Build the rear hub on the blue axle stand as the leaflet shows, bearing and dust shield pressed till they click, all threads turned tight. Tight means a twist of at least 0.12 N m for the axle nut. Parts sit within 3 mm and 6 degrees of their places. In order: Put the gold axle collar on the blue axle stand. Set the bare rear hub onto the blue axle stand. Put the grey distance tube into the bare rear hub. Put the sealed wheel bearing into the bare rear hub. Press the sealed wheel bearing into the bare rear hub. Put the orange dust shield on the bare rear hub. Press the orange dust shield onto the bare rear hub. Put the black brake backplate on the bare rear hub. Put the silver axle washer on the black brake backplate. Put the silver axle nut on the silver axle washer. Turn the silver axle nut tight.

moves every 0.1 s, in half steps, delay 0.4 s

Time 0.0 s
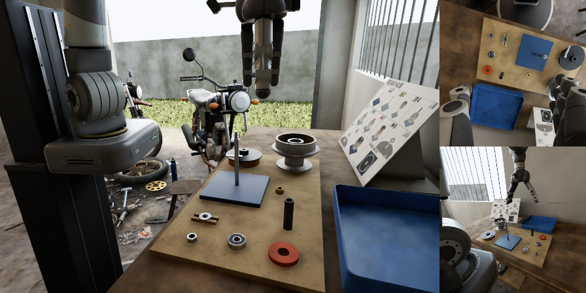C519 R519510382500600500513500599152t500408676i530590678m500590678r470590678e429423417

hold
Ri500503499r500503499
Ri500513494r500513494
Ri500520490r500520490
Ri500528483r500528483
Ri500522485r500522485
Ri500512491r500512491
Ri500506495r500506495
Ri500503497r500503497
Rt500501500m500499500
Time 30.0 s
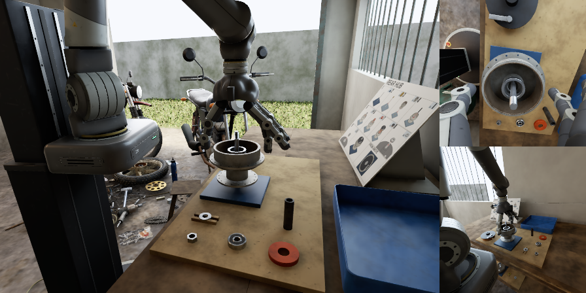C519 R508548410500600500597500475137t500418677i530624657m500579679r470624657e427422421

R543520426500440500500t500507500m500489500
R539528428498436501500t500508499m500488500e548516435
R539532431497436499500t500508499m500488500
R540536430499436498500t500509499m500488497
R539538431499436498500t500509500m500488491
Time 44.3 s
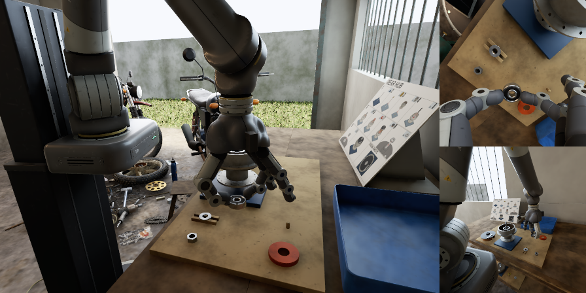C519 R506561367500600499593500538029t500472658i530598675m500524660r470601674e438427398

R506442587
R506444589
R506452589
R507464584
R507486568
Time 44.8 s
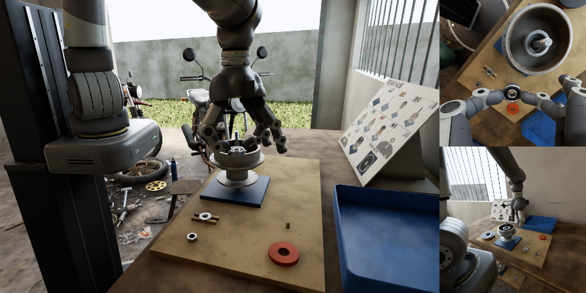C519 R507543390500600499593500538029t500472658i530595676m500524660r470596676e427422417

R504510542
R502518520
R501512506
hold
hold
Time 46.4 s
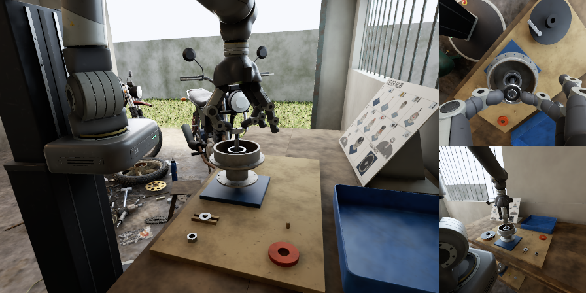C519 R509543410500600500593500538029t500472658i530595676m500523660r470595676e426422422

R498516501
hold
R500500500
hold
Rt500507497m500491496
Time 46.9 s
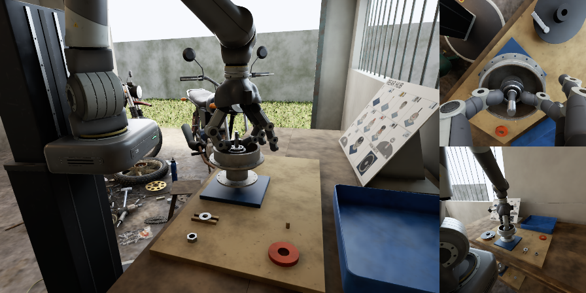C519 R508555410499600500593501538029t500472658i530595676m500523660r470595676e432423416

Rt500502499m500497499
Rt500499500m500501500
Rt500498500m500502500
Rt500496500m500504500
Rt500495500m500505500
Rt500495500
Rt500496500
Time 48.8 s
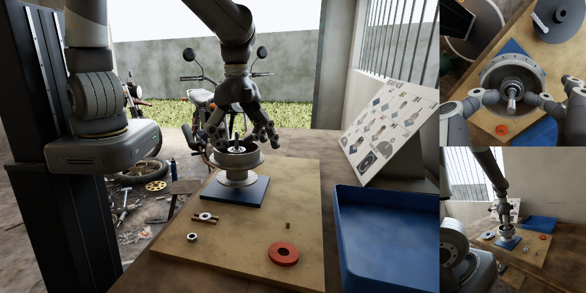C519 R509553410500600500593500538039t500466658i530607671m500529660r470605671e431423417

Rt500501499i500503498m500498500r500501499
Rt500501500m500497501
Rr500502498
Rt500503500
Rt500502499m500497499
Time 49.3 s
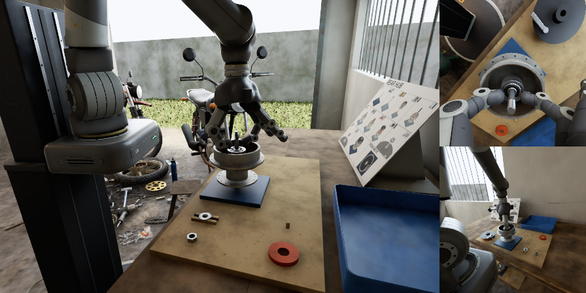C519 R509553410500600500593500538022t500475657i530623658m500520658r470623659e431423417

Rt500511495i500499501m500483491r500499500
Rt500503500i500502498m500501500r500502498
Rt500504499i500501499m500495498r500502498
R499500498t500498502i500502498m500507503r500505496
R499502498i500503497r500505496
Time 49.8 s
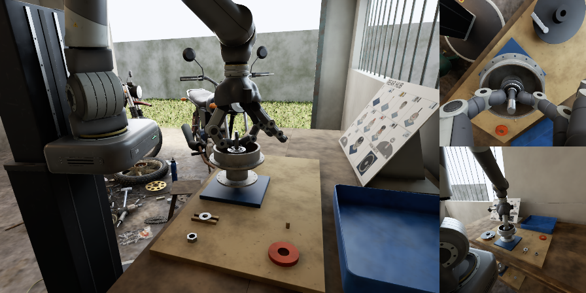C519 R509553410500600500593500538013t500478657i530623659m500514658r470621660e431423417

R500504500m500506503
R500504500m500502501
R500508500
R500512500r500502498
R500514500
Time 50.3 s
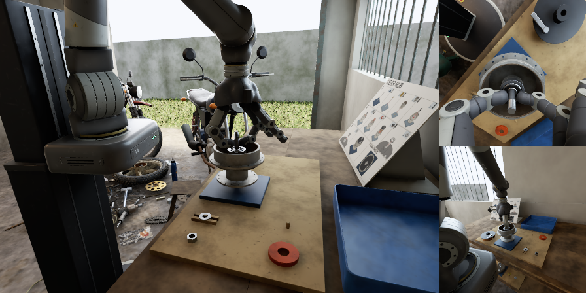C519 R508554410500600500593500538016t500479658i530622659m500519660r470623658e432423416

R500518500t500501500
R500526500e513506479
R499532498t500502500i500502498m500498500r500501499e516506477
R499536498t500505499i500499501m500492498r500499501e519506477
R500540500t500510498i500496503m500484495r500496504
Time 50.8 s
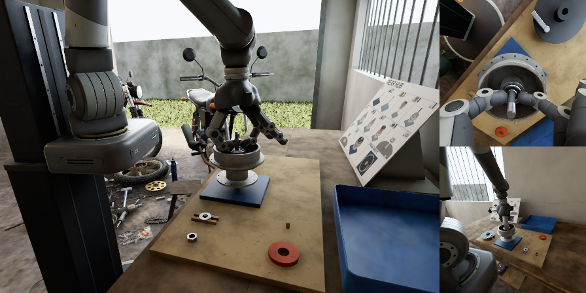C519 R509555410500600500593500538017t500478657i530622659m500519659r470623659e433423415

R500538500t500515496i500494505m500477490r500493505
Rt500516496i500492506m500477489r500492506
Rt500512499i500492506m500482494r500492506
Rt500509500i500492506m500485496r500492505
R500530500t500506500i500495503m500489497r500495503
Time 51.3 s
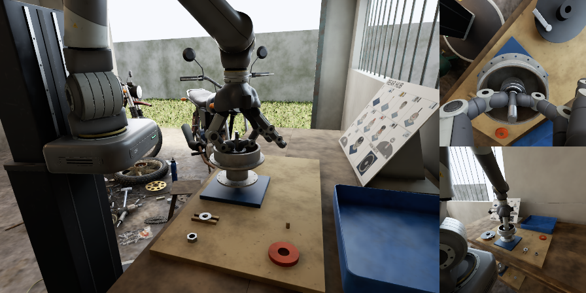C519 R509557410500600499593500537008t500482651i530618663m500513653r470618663e434424413

R500512500t500502500i500501499m500496499r500502499
R500488500t500499500i500504497m500501500r500506496
R500452500t500498500i500505496m500502500
R500422500t500496500i500505496m500503499
R501428497t500496501i500505496m500504500
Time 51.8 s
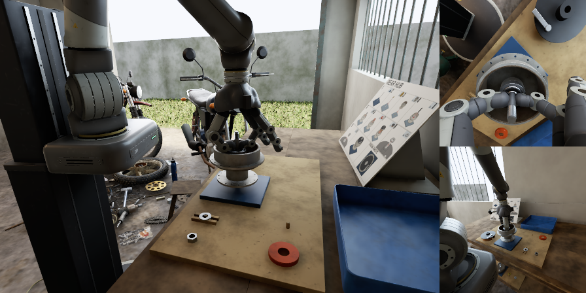C519 R509557410500600500593500538007t500482652i530606671m500513654r470610669e434424414

R504454486t500486503m500515503r500506496
R512484461t500484510i500514489m500521515r500508494
R517508437t500481515i500513490m500519515r500508494
R522524418i500511492m500513511r500505496
R524532410500496500500t500492507m500507504r500503497
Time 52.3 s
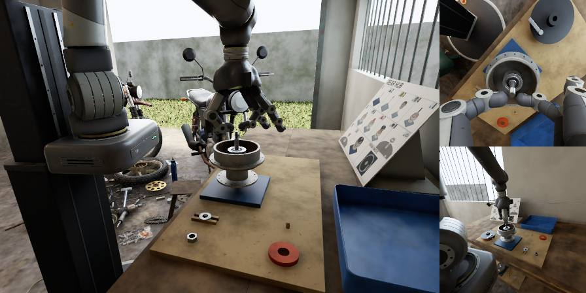C519 R509542409500600500593500538020t500476653i530607671m500519654r470615665e425422423

R524534410499476498500i500505496
R524534410499456498500i500505496
R521534416499444498500i500505496e532522428
R519532424499436498500i500505495
R518528432497434499500t500500499
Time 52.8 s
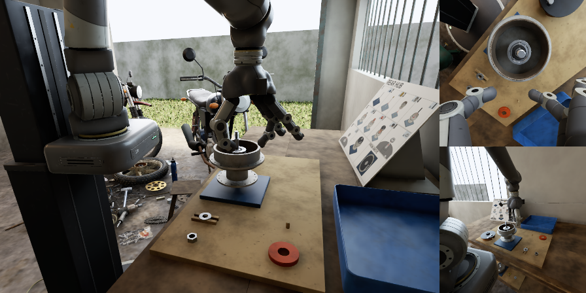C519 R515548387500600501589500545060t500457668i530618663m500541670r470623658e435425408

R518528436497434499500i500504496
R519532433499434498500i500503497
R518534432499434498500i500503497
R517540430499436498500i500503497
R518544432497444499500i500503497
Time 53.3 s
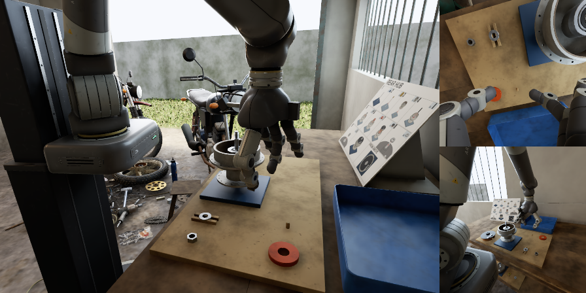C519 R520557366500600500548500588061t500457668i530620661m500541670r470624657e442431389

R515542450498466501500i500503497
R509534472500486500500i500503497
R503520489499496498500i500503497
Ri500504497
hold
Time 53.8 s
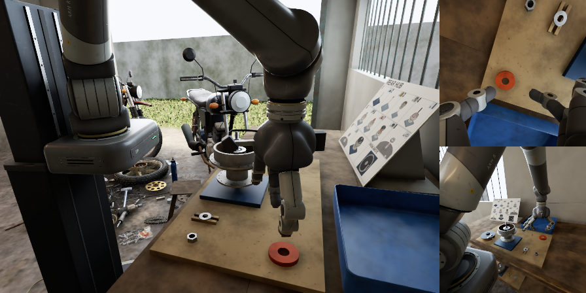C519 R525568348499600501497499600061t500457668i530618663m500541670r470624657e448442372

hold
R500520500i500505496
R499542498i500505496
R501548497i500504496
R501542497e511522480
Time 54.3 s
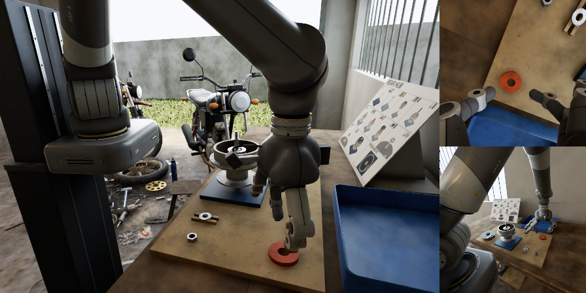C519 R525570347500600500495500600061t500457668i530620662m500541670r470624657e449443370

R500524500i500503497
Ri500503497
hold
hold
R499506498t500502498m500496494
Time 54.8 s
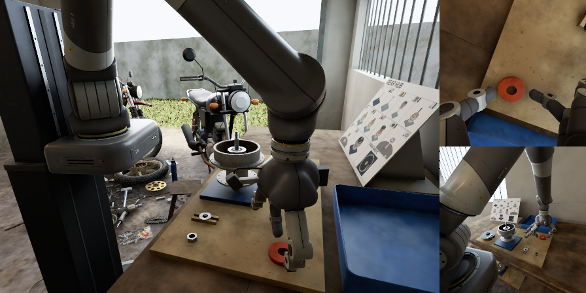C519 R525581346500600500495500600061t500457668i530621660m500541670r470624657e452448366

R500510500t500505492m500495492
R500510500m500495493
R500508500m500496495
R498506501t500501497m500496497
Rt500501498m500496498
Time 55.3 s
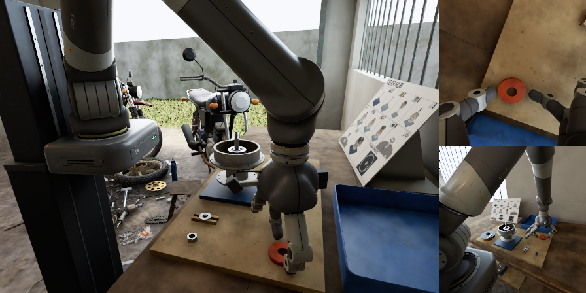C519 R525582346500600500495500600055t500459666i530621661m500537665r470624657e452449365

R500500500t500501498m500496499
Rt500503499m500499500
Rt500499503m500499500
R500498500t500501503i500502498m500496499r500498502
Rt500502502i500499501m500494498r500493506
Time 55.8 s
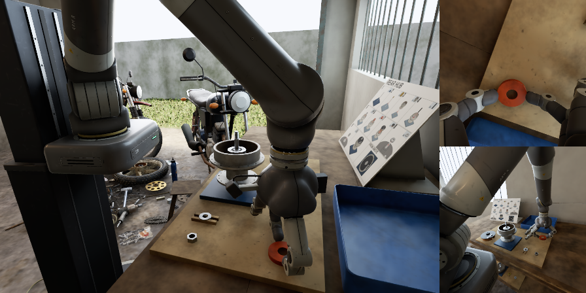C519 R525583346500600500495500600046t500463658i530621661m500532660r470624657e453449365

Ri500497502m500495498r500493506
Rt500504498i500497502m500494498r500492506
Rr500493505
R500500500i500494504r500493505
R500492500t500504498i500492505m500493498r500492505
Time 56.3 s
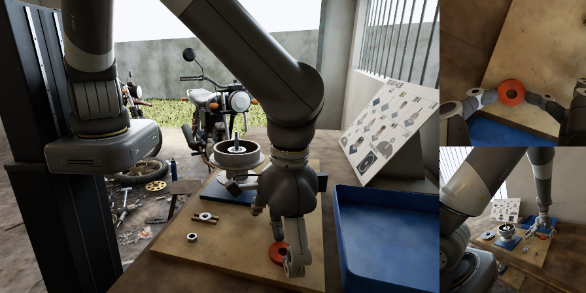C519 R525583346500600500495500600045t500463660i530618662m500531660r470619662e453449365

R500482500t500505498i500492505m500492497r500492505
R499470503i500492505m500491497r500492505
R499458503i500492505r500492505
R500436507i500492505r500492504
R497416515i500492504r500494503
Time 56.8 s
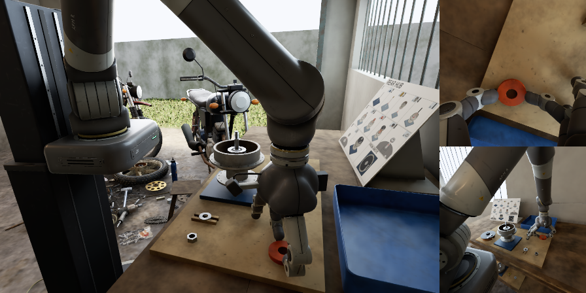C519 R525581346500600500495500600045t500463660i530609668m500531660r470608669e452448366

R493408527
R488410539i500495502r500496502
R485416550
R484422560
R481432571
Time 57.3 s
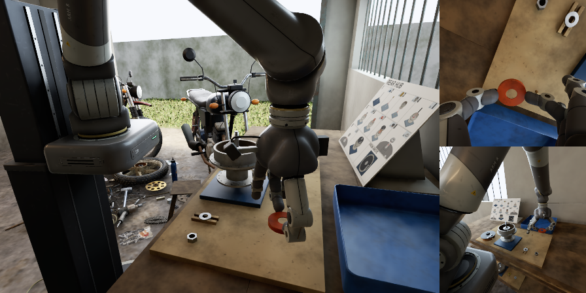C519 R524562350501600500495500600045t500463660i530598675m500531660r470598675e445439375

R479442579
R476452586
R476460590
R475466593
R474472594
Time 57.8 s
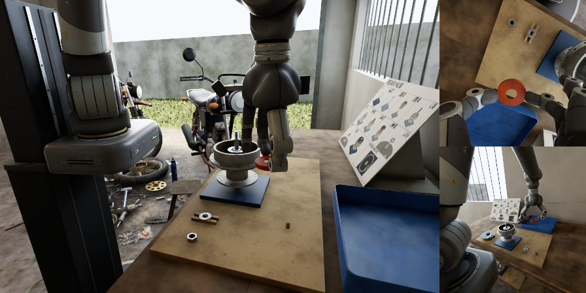C519 R519542368501600500495500600045t500463660i530596676m500531660r470595676e435428395

R475478596
R476484595
R478500589
R478518578
R486530547
